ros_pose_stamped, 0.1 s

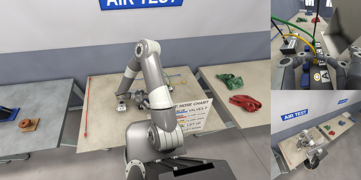R 368 -63 92, -14 -92 -37, -99 15 -1, 3, tips 0 -16 159, 30 108 169, 0 10 161, -30 108 169. Base. Camera 9 145 849, 54 -9 -84, -16 -99 0
pose: {position: {x: 0.3681, y: -0.0634, z: 0.0917}, orientation: {x: 0.538, y: -0.629, z: 0.368, w: 0.423}}
gripper: {position: 0.0025}
thumb: {thumb_x: 0.0000, thumb_y: -0.0162, thumb_z: 0.1594}
index: {index_x: 0.0303, index_y: 0.1083, index_z: 0.1691}
middle: {middle_x: 0.0000, middle_y: 0.0096, middle_z: 0.1611}
ring: {ring_x: -0.0303, ring_y: 0.1081, ring_z: 0.1690}
base: {forward: 0.0000, left: 0.0000, turn_left: 0.000}

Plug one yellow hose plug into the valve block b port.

pose: {position: {x: 0.3663, y: -0.0625, z: 0.0900}, orientation: {x: 0.541, y: -0.629, z: 0.366, w: 0.422}}
gripper: {position: 0.0000}
thumb: {thumb_x: 0.0000, thumb_y: -0.0062, thumb_z: 0.1533}
index: {index_x: 0.0303, index_y: 0.1072, index_z: 0.1697}
middle: {middle_x: 0.0000, middle_y: -0.0049, middle_z: 0.1521}
ring: {ring_x: -0.0303, ring_y: 0.1076, ring_z: 0.1695}
